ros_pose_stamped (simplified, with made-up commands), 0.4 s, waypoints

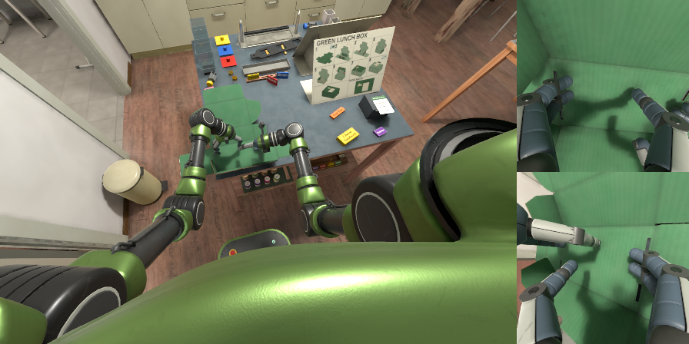R 558 -92 50, 38 54 -76, 22 -84 -49, 74, tips 0 -46 146, 12 45 147, -12 45 147. L 593 1 26, 0 2 -100, 0 -100 -2, 84, tips 0 51 145, 12 -50 147, -12 -50 146. Base. Camera 92 -16 821, 39 -10 -91, -26 -97 0
right_pose: {position: {x: 0.5581, y: -0.0923, z: 0.0497}, orientation: {x: -0.935, y: -0.053, z: -0.217, w: 0.275}}
right_gripper: {position: 0.0739}
right_thumb: {thumb_x: 0.0000, thumb_y: -0.0456, thumb_z: 0.1459}
right_index: {index_x: 0.0115, index_y: 0.0453, index_z: 0.1467}
right_middle: {middle_x: -0.0115, middle_y: 0.0453, middle_z: 0.1467}
left_pose: {position: {x: 0.5926, y: 0.0009, z: 0.0264}, orientation: {x: -1.000, y: 0.002, z: 0.001, w: 0.009}}
left_gripper: {position: 0.0843}
left_thumb: {thumb_x: 0.0000, thumb_y: 0.0512, thumb_z: 0.1452}
left_index: {index_x: 0.0115, index_y: -0.0504, index_z: 0.1467}
left_middle: {middle_x: -0.0115, middle_y: -0.0501, middle_z: 0.1464}
base: {forward: 0.0000, left: 0.0000, turn_left: 0.000}

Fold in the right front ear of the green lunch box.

right_pose: {position: {x: 0.5464, y: -0.1252, z: 0.0928}, orientation: {x: -0.939, y: 0.019, z: -0.187, w: 0.289}}
right_gripper: {position: 0.0692}
right_thumb: {thumb_x: 0.0000, thumb_y: -0.0424, thumb_z: 0.1457}
right_index: {index_x: 0.0115, index_y: 0.0426, index_z: 0.1466}
right_middle: {middle_x: -0.0115, middle_y: 0.0424, middle_z: 0.1467}
left_pose: {position: {x: 0.5916, y: 0.0013, z: 0.0093}, orientation: {x: -1.000, y: 0.002, z: -0.001, w: 0.008}}
left_gripper: {position: 0.0842}
left_thumb: {thumb_x: 0.0000, thumb_y: 0.0513, thumb_z: 0.1452}
left_index: {index_x: 0.0115, index_y: -0.0505, index_z: 0.1469}
left_middle: {middle_x: -0.0115, middle_y: -0.0502, middle_z: 0.1463}
